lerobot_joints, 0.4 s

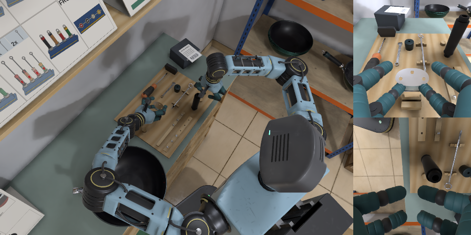R joints 85 46 -78 110 84 -105 44, 453 -186 180, 4 -13 -99, 95 32 0, 12, tips 19 -14 109, 19 14 110, -19 14 109, -19 -14 109. L joints 95 36 -125 89 11 19 164, 558 10 107, 27 -84 -47, -95 -31 0, 53, tips 18 34 131, 19 -35 131, -19 -18 134, -19 18 134. Torso joints 725. Base. Camera 105 348 1090, 32 -34 -88, -60 -80 9
{"right_j1.pos": 85.1, "right_j2.pos": 45.8, "right_j3.pos": -77.9, "right_j4.pos": 109.7, "right_j5.pos": 83.8, "right_j6.pos": -104.7, "right_j7.pos": 43.8, "right_grip.pos": 11, "right_thumb_x.pos": 18.6, "right_thumb_y.pos": -14.1, "right_thumb_z.pos": 108.9, "right_index_x.pos": 18.6, "right_index_y.pos": 14.2, "right_index_z.pos": 109.5, "right_middle_x.pos": -18.6, "right_middle_y.pos": 13.9, "right_middle_z.pos": 108.7, "right_ring_x.pos": -18.6, "right_ring_y.pos": -14.4, "right_ring_z.pos": 109.4, "left_j1.pos": 95.0, "left_j2.pos": 35.9, "left_j3.pos": -124.6, "left_j4.pos": 88.9, "left_j5.pos": 10.9, "left_j6.pos": 19.1, "left_j7.pos": 163.5, "left_grip.pos": 47, "left_thumb_x.pos": 18.5, "left_thumb_y.pos": 34.2, "left_thumb_z.pos": 130.8, "left_index_x.pos": 18.6, "left_index_y.pos": -34.6, "left_index_z.pos": 131.1, "left_middle_x.pos": -18.6, "left_middle_y.pos": -17.7, "left_middle_z.pos": 134.1, "left_ring_x.pos": -18.6, "left_ring_y.pos": 17.9, "left_ring_z.pos": 133.7, "t1.pos": 724.6, "forward.pos": 0.0, "left.pos": 0.0, "turn_left.pos": 0.0}

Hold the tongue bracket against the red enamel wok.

{"right_j1.pos": 84.9, "right_j2.pos": 45.7, "right_j3.pos": -77.9, "right_j4.pos": 109.7, "right_j5.pos": 83.6, "right_j6.pos": -104.7, "right_j7.pos": 43.8, "right_grip.pos": 11, "right_thumb_x.pos": 18.6, "right_thumb_y.pos": -14.1, "right_thumb_z.pos": 108.9, "right_index_x.pos": 18.6, "right_index_y.pos": 15.0, "right_index_z.pos": 109.5, "right_middle_x.pos": -18.6, "right_middle_y.pos": 14.0, "right_middle_z.pos": 108.5, "right_ring_x.pos": -18.6, "right_ring_y.pos": -14.4, "right_ring_z.pos": 109.5, "left_j1.pos": 94.7, "left_j2.pos": 35.8, "left_j3.pos": -124.4, "left_j4.pos": 88.8, "left_j5.pos": 11.0, "left_j6.pos": 19.1, "left_j7.pos": 163.3, "left_grip.pos": 47, "left_thumb_x.pos": 18.5, "left_thumb_y.pos": 34.3, "left_thumb_z.pos": 130.8, "left_index_x.pos": 18.6, "left_index_y.pos": -33.7, "left_index_z.pos": 130.7, "left_middle_x.pos": -18.6, "left_middle_y.pos": -4.4, "left_middle_z.pos": 130.0, "left_ring_x.pos": -18.6, "left_ring_y.pos": 4.0, "left_ring_z.pos": 129.4, "t1.pos": 744.8, "forward.pos": 0.0, "left.pos": -0.1, "turn_left.pos": 0.0}
